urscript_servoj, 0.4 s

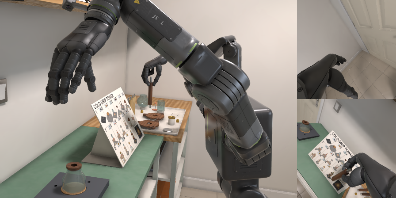R joints 128 88 -61 121 102 -105 31, 320 -379 333, 5 -1 -100, 100 8 5, 11, tips 14 34 124, 24 59 126, 6 61 125, -11 43 56, -22 42 51. L joints 151 40 -111 50 75 -108 54, 518 481 467, 0 0 -100, -47 -88 0, 96, tips 15 12 123, 21 -106 124, 4 -106 125, -13 -107 122, -28 -104 102. Torso joints 201. Base. Camera 404 1067 597, -5 -97 -23, -100 4 6
servoj([2.2266, 1.5294, -1.0714, 2.1162, 1.7734, -1.8291, 0.5493]) # right
rq_move(225) # right
set_thumb([0.014, 0.034, 0.124]) # right
set_index([0.024, 0.059, 0.126]) # right
set_middle([0.006, 0.061, 0.125]) # right
set_ring([-0.011, 0.043, 0.056]) # right
set_little([-0.022, 0.042, 0.051]) # right
servoj([2.6277, 0.6983, -1.9448, 0.8806, 1.3113, -1.8869, 0.9474]) # left
rq_move(0) # left
set_thumb([0.015, 0.012, 0.123]) # left
set_index([0.021, -0.106, 0.124]) # left
set_middle([0.004, -0.106, 0.125]) # left
set_ring([-0.013, -0.107, 0.122]) # left
set_little([-0.028, -0.104, 0.102]) # left
set_torso([0.201])
set_base([0.000, 0.000, 0.0000])

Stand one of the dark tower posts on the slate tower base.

servoj([2.3192, 1.2730, -1.2045, 2.2415, 1.7743, -1.7752, 0.9212]) # right
rq_move(255) # right
set_thumb([0.017, 0.054, 0.116]) # right
set_index([0.021, 0.047, 0.122]) # right
set_middle([0.006, 0.052, 0.121]) # right
set_ring([-0.011, 0.043, 0.055]) # right
set_little([-0.021, 0.041, 0.052]) # right
servoj([2.6273, 0.6990, -1.9446, 0.8815, 1.3115, -1.8867, 0.9480]) # left
set_base([0.000, 0.000, -0.0001])
